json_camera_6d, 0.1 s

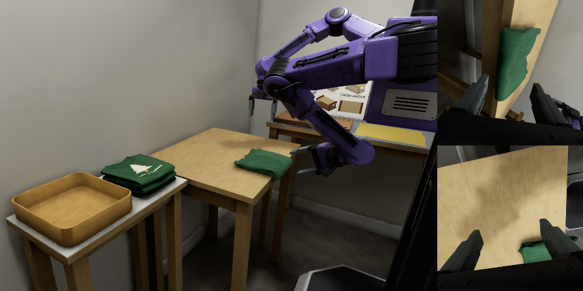R 197 -141 1224, -3 94 34, 87 19 -46, 94. L 286 61 969, -68 18 71, -35 -93 -10, 70. Base. Camera 1149, 4 -94 -34
{"right": {"position": [0.197, -0.141, 1.224], "rotation": [0.499, -0.283, 0.819, 0.866, 0.195, -0.460], "gripper": 0.094}, "left": {"position": [0.286, 0.061, 0.969], "rotation": [-0.646, 0.321, -0.692, -0.354, -0.930, -0.101], "gripper": 0.070}, "base": [0.000, 0.000, 0.000]}

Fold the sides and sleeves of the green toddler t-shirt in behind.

{"right": {"position": [0.196, -0.142, 1.229], "rotation": [0.499, -0.284, 0.819, 0.866, 0.196, -0.460], "gripper": 0.094}, "left": {"position": [0.291, 0.077, 0.977], "rotation": [-0.661, 0.280, -0.696, -0.216, -0.960, -0.181], "gripper": 0.070}, "base": [0.000, 0.000, 0.000]}
